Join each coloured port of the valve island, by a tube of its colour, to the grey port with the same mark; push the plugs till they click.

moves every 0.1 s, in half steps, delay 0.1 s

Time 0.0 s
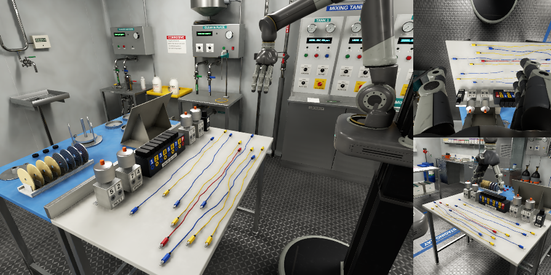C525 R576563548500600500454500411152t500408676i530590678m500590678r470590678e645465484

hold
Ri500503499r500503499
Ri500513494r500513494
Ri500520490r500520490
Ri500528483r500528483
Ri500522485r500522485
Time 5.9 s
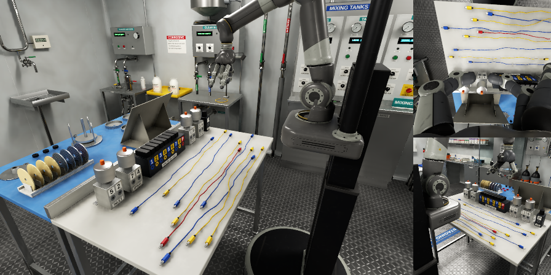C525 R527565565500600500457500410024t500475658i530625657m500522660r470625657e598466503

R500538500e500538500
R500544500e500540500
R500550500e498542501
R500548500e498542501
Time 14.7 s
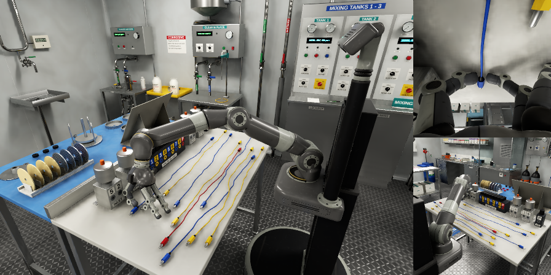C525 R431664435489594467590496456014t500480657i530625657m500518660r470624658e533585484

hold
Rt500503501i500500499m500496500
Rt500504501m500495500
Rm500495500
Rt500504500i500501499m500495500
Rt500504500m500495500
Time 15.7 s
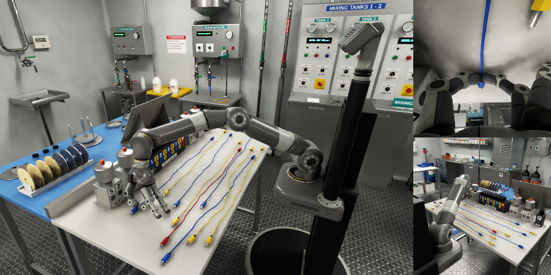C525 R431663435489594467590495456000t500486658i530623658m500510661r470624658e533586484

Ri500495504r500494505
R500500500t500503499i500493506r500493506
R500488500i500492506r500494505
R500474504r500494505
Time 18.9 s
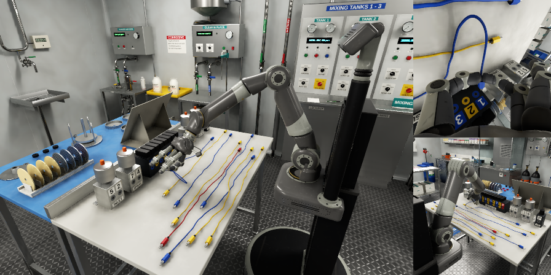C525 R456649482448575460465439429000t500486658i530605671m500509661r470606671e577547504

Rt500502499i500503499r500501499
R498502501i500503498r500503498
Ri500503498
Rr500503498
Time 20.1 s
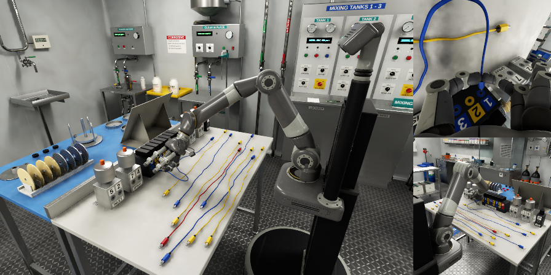C525 R448652487452577458463439430000t500486658i530609669m500509661r470610668e568552508

R487498505
R489500505
R488500507
R488500507
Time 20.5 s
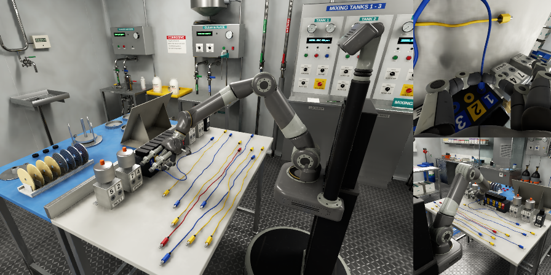C525 R445652489453577458463439430000t500486658i530609669m500509661r470610668e565554509

hold
R495498504
hold
hold
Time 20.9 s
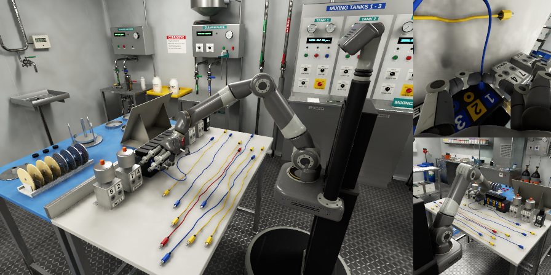C525 R443652489453577457463439430000t500486658i530609669m500509661r470610668e564555509

R493498505501502502500
R492498506501504502500t500503498i500499501m500495497r500498501
R492498506501506502500i500498501r500497502
R491496508r500497502
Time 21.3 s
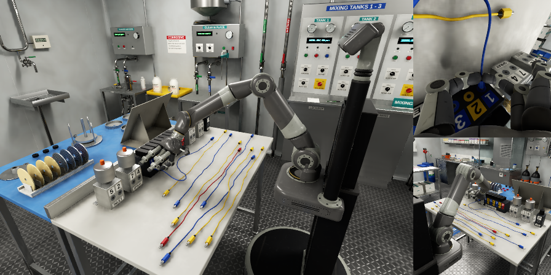C525 R443653490452577458462439431000t500486658i530610669m500509661r470609668e564555509

R491498508501502502500e497502493
R489498509i500498501r500498501
R487496510
R484496513
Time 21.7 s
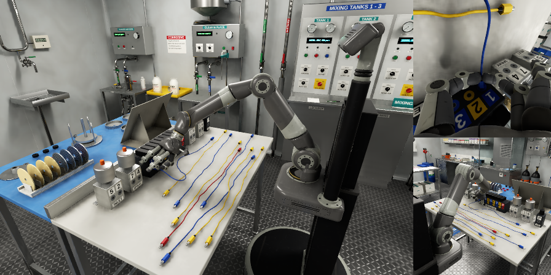C525 R442652490451577459461439431000t500486658i530607670m500509661r470606670e563555508

R483496516
R481498517
hold
hold
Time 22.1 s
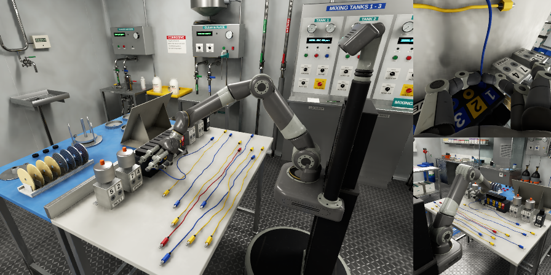C525 R441652491451577459461439431000t500486657i530606671m500509661r470605671e562556508

hold
hold
R492498508t500502499i500501499m500496497r500502499
R496498502t500497500i500509494m500503499r500509494
R498500501t500491501i500515490m500510499r500514490
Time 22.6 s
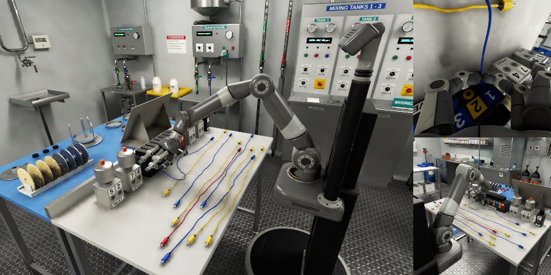C525 R441652491451577459461439431000t500486658i530606670m500509660r470606670e562556508

R501498502t500489501i500514490m500513500r500514490
R509490505t500489501i500511491r500510493
R519480505t500494500r500506495
R534462509t500498500r500504497
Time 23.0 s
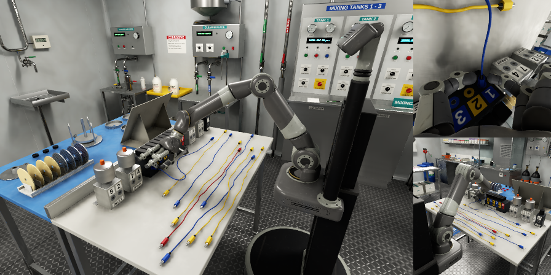C525 R442651491450577460461439431022t500476658i530622659m500521660r470622659e564555508

R548446514
R560438529502502499500
R566440543503506497500t500501500
R568450558506510493500
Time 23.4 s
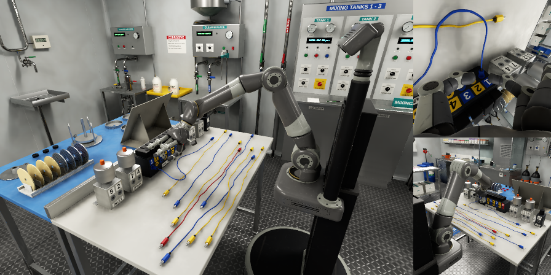C525 R453639496449577461460439431025t500475658i530625657m500523660r470625657e575548506

R566458568507512491500
R563466575509516490500
R562474580510518487500
R560480581510518487500
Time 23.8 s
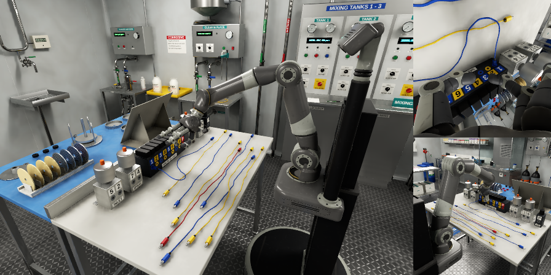C525 R468630512450582471449446433024t500475658i530625657m500523660r470625657e589542502

R558484584511520489500
R557488587511520489500
R557490587512520488500
R555496588512520486500
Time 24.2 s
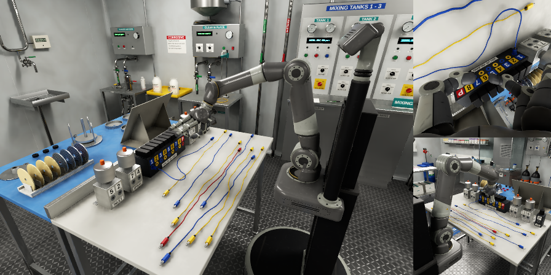C525 R481627530454587485436455438024t500475658i530625657m500523660r470625657e597539500

R553498588510518487500
R553500588511518489500
R553502588511520489500
R551504589511520489500
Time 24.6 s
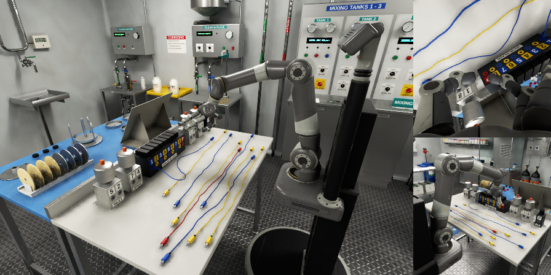C525 R493627550460592498424465445024t500475658i530625657m500523660r470625657e601539499

R549508590512520488500
R548510588512520488500
R548510588511518491500
R548514588511518491500
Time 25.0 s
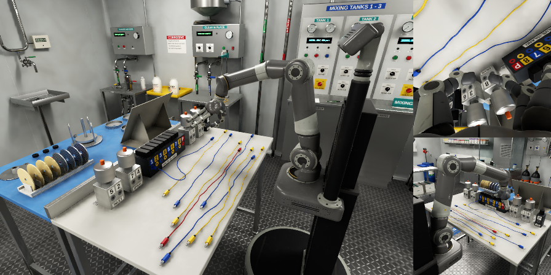C525 R504628570468594511414476455024t500475658i530625657m500523660r470625657e600539502

R548518588511520489500
R547520589512520488500
R544524588512518488500
R546528587511518491500
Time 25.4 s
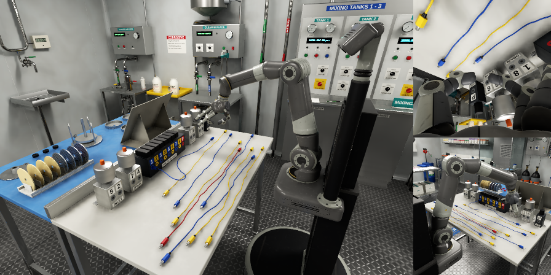C525 R515633591478595523407487466024t500475658i530625657m500523660r470625657e597540506

R545532585511518491500
R544540583509516492500
R539548577507512495500
R533554567505506496500
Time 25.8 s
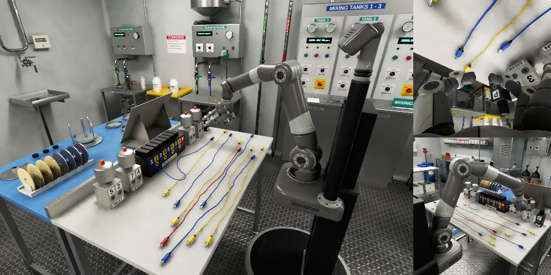C525 R525641610488594531403495478024t500475658i530625657m500523660r470625657e591543513

R523556549504502498500
R514548527
R507534510
R501516502
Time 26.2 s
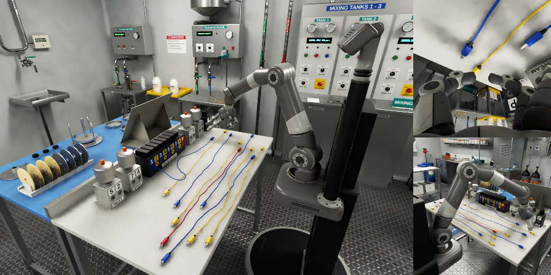C525 R530652619490594532402496480024t500475658i530625657m500523660r470625657e587547521

hold
hold
hold
R500510504
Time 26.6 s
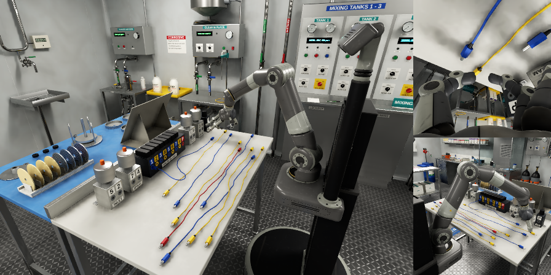C525 R530653619489594533402496480024t500475658i530625657m500523660r470625657e586547521

R498522510t500502499i500497502m500497498r500498501
R497532512500502500500t500502500i500500501m500498500r500499500
R498534510t500501499i500499501m500497499r500499500
R499530507t500502499i500496504m500497499r500499501
